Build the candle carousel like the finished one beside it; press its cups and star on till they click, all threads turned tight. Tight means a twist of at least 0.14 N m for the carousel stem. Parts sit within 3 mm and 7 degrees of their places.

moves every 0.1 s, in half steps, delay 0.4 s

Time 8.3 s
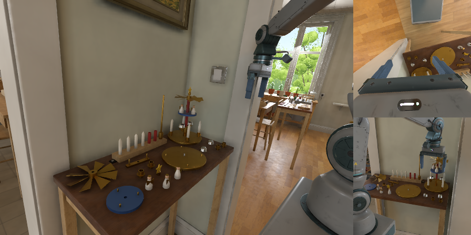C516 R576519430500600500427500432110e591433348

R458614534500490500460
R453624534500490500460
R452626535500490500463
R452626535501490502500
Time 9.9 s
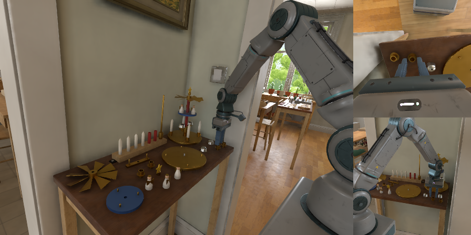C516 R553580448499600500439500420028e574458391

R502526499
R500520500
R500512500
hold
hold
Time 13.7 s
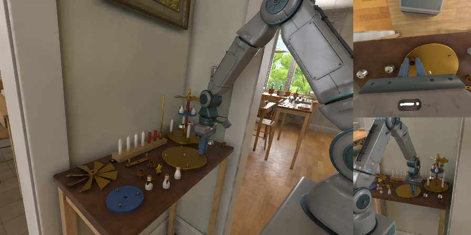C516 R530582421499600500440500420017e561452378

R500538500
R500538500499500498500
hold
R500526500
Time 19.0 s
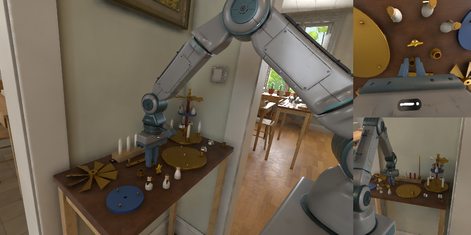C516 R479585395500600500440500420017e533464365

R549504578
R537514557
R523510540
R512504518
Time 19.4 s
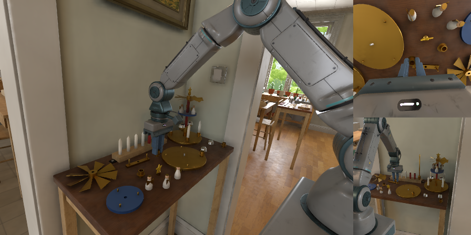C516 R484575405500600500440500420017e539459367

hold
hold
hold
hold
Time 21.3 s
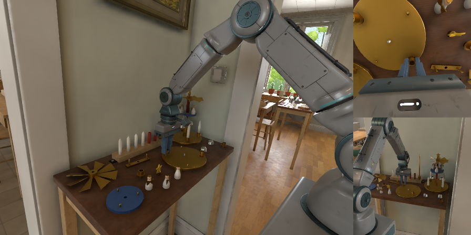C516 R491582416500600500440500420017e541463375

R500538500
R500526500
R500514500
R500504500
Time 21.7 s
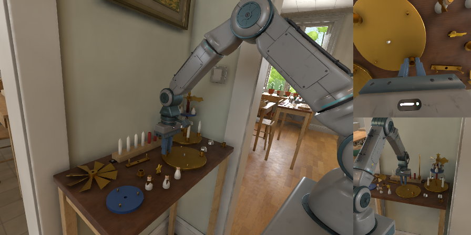C516 R491582416499600501440500420017e541463376

R500496500
hold
hold
hold
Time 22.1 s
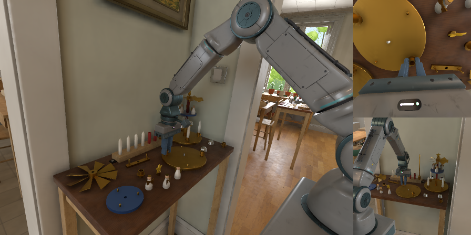C516 R491582416499600500440500420017e541463376

R500496500500500500511
hold
hold
R500500500499500498500
hold
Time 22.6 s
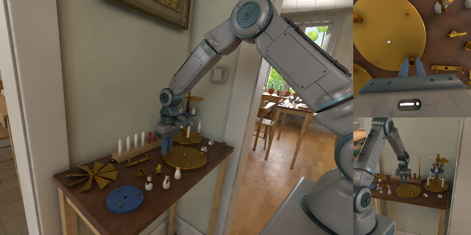C516 R491582416499600500440500420017e541463375

hold
hold
R501470497
R495444489
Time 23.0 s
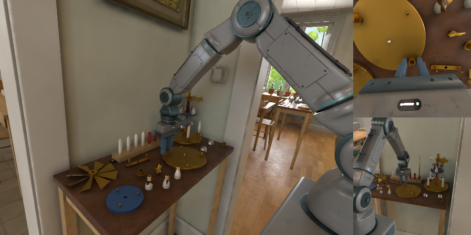C516 R491582416500600500440500420028e541463375

R478438457
R459460422
R445494397
R443524391
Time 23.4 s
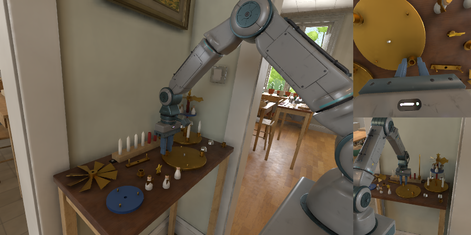C516 R491580416500600500440500420028e542462375

R443540396
R449540404
R462528427
R476518454
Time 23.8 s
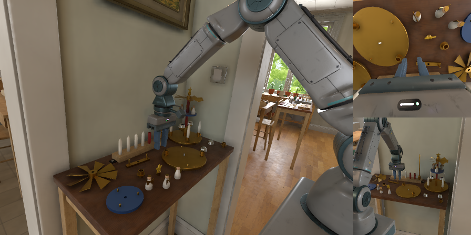C516 R485571405500600500440500420028e541457366

R488508479
hold
hold
hold
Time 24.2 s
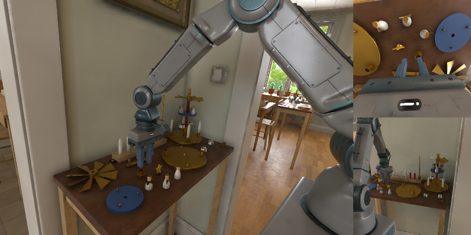C516 R474579383500600500440500420028e533460358

hold
hold
R500512500
R500524500
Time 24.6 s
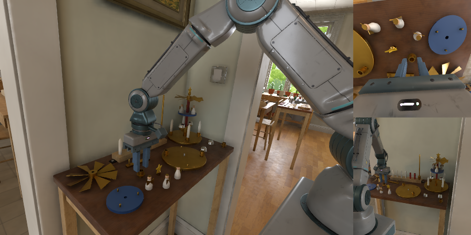C516 R472580380500600500440500420028e532461357

R500528500
R501520502
R501510502
hold
hold
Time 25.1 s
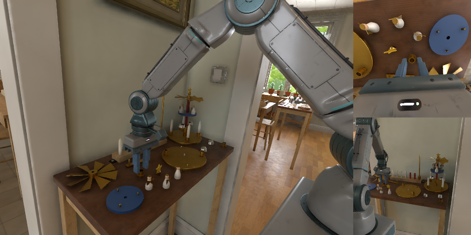C516 R472583380500600500440500420028e531462357

R500500500500500500472
hold
hold
hold
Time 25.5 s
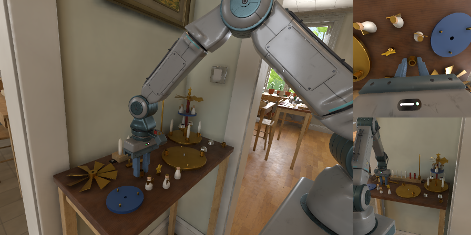C516 R473585380500600500440500420028e529463358

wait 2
R500474500
R504446502
R524420510
R549418522
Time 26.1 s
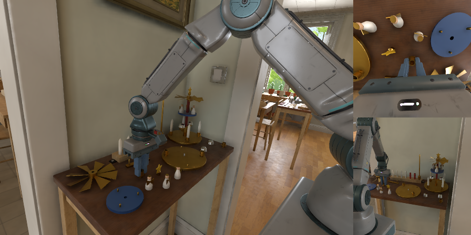C516 R472585380500600500440500420017e529463358

R576450537
R598490547
R608520552
R609528549
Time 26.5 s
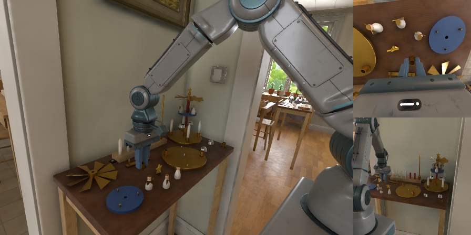C516 R474576381500600500440500420017e534458356

R602530547
R589526541
R567520531
R543512521
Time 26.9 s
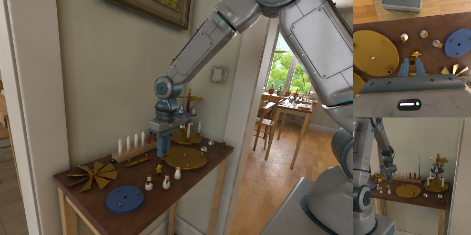C516 R492571390500600500440500420017e546450359

R521506510
hold
hold
hold
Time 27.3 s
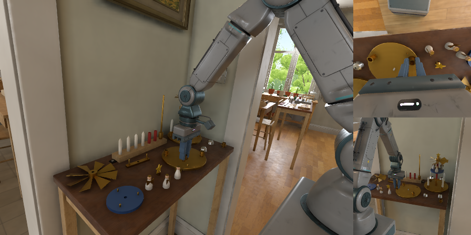C516 R509576398500600500439500420017e553449364

hold
hold
hold
R500508500
R500516500
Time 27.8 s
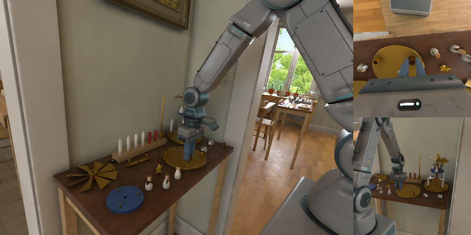C516 R513578399500600500440500420017e554449365

R500520500
R500518500
R500510500
R500504500
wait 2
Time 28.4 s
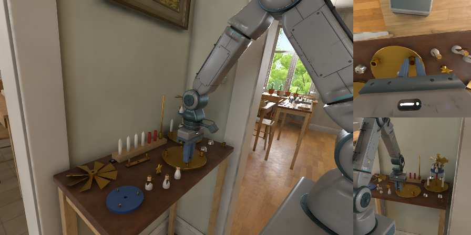C516 R513580399500600500440500420017e552450366

R500512500
R500524500
R500530500
R500538500
R500538500
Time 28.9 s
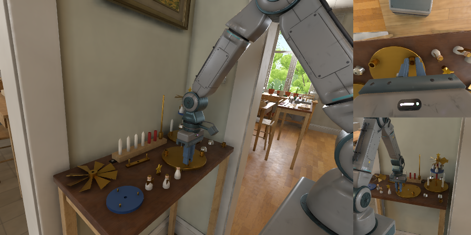C516 R513582399500600500440500420017e552451367

R500536500
R500526500
R500512500
R500504500
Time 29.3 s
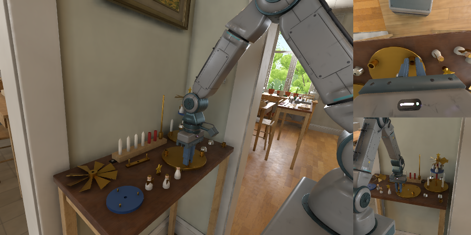C516 R513582399499600500440500420017e551451368

R500496500
R500494500
hold
hold
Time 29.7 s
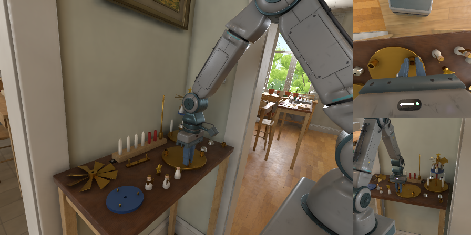C516 R513582399500600500440500420017e551451368

R500496500500500500511
hold
hold
hold
hold
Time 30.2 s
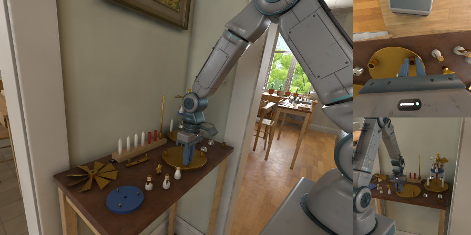C516 R513582399500600500439500420017e552451367

hold
R501470502500508500500
R507442507500520500500
R526426531500540500500
R551436557500558500500
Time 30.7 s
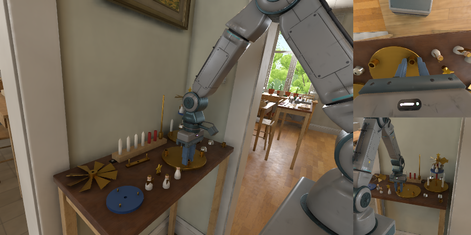C516 R513582399500600500439500420028e552451367

R572464584500564500500
R584492595500560500500
R586508601500556500500
R586512601500556500500
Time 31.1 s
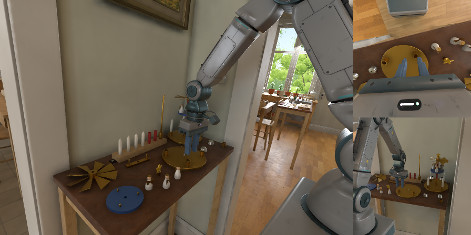C516 R516571403500600500425500434028e557446363

R588512600500556500500
R588512600500556500500
R588512600500554500500
R586514598502554499500
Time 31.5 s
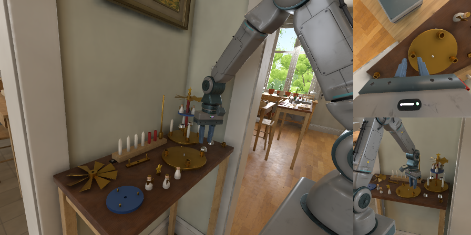C516 R533569423499600500404500471028e562446368

R579524591502556499500
R567536578500554500500
R544542550500542500500
R522538526502528499500
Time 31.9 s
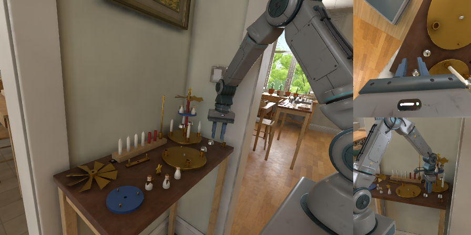C516 R550571443499600500400499510028e565452379

R505522507502514499500
hold
hold
hold
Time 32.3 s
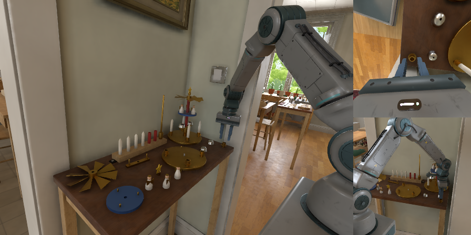C516 R562578457500600500409500542028e566460391

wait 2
R500512500
R500524500
R500528500
R500522500
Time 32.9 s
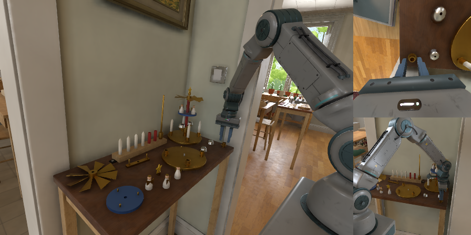C516 R563580457500600500411500546028e565462392

R500512500
hold
hold
R499500498500500500472
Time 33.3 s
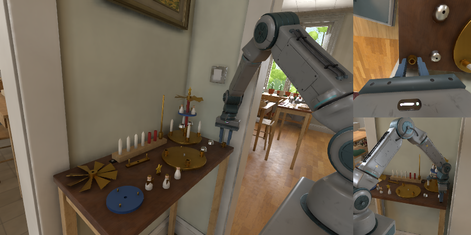C516 R563583458500600500411500546028e565464394

hold
hold
hold
hold
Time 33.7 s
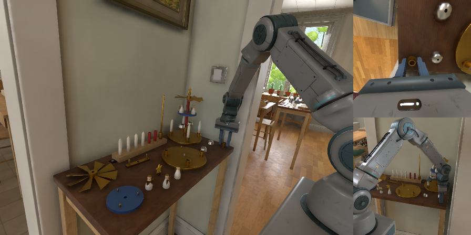C516 R563585458500600500411500546028e565465395

hold
R494470499500496500500
R482442495500490500500
R446434481500470500500
R409452465500450500500
R381480457500436500500
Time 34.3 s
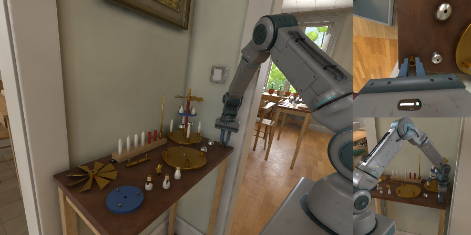C516 R563585457500600500411500546017e565465395

R375500455500432500500
R372512454500430500500
R372514454500430500500
R379514457500434500500
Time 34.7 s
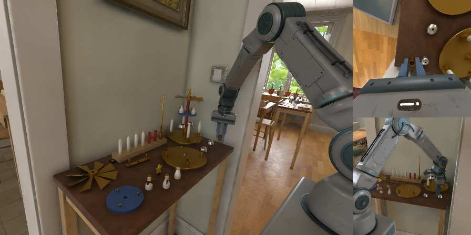C516 R556575455500600500405500533017e563459388

R391512461498440501500
R416508470498454501500
R445504480501470502500
R474502491501486502500
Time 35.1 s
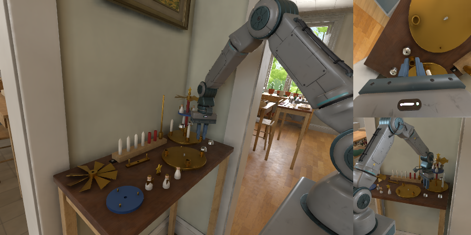C516 R530575446500600500401500485017e555460384

hold
R500500500
hold
hold
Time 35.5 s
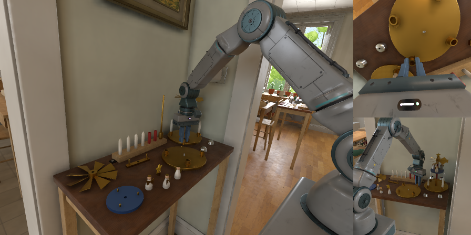C516 R510577438500600500414500449017e549463383

hold
hold
R501510502
R501518502
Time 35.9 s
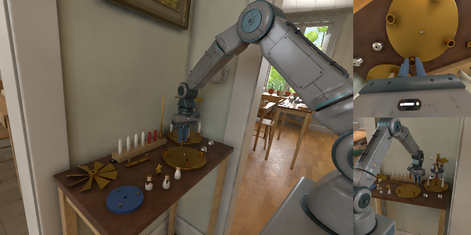C516 R508578437499600500416500446017e549463383

R500522500
R500516500
R500510500
hold
hold
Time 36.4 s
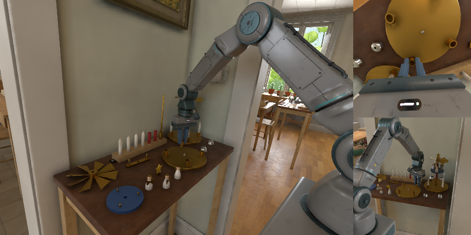C516 R508580438499600500416500446017e548464383

hold
R500512500
R500524500
R500532500
R500538500
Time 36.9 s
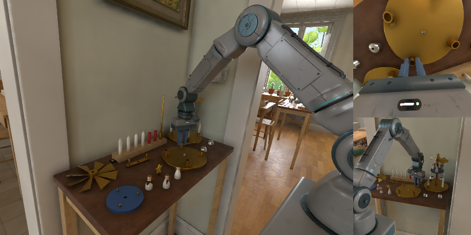C516 R508582438499600500416500446017e547465384

R500540500
R500538500
R500526500
R500514500
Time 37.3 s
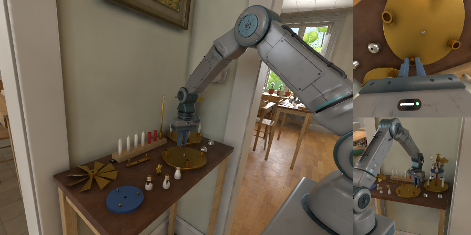C516 R508582437499600501416500446017e547466385

R500504500
R500498500
R500496500
hold
hold
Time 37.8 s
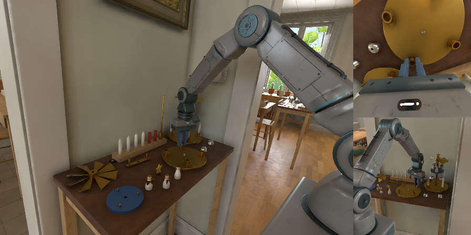C516 R508582437499600501416500446017e547466384

R500496500499500498511
hold
hold
hold
hold
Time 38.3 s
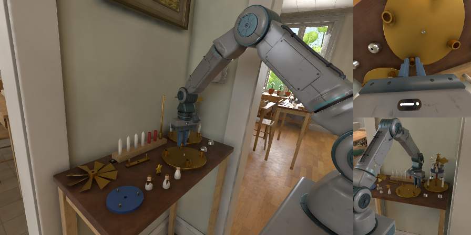C516 R508582437499600501416500446017e547465384

hold
R500474500500498500500
R500444500500494500500
R494408502500490500500
R486390505500486500492
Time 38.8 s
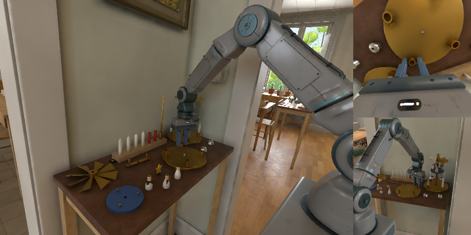C516 R508582438500600500416500446028e547465384

R470382509500484500500
R456384513500484500500
R442392518500484500500
R435398525499484498500
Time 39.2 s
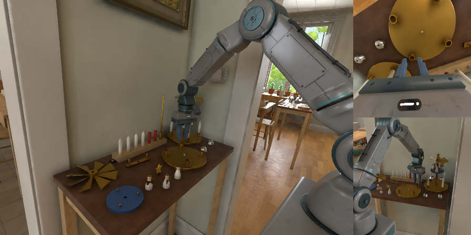C516 R507572438500600500418500443028e550461381

R434402535499482498500
R437404543500484500500
R447416546500484500500
R452430547500484500500
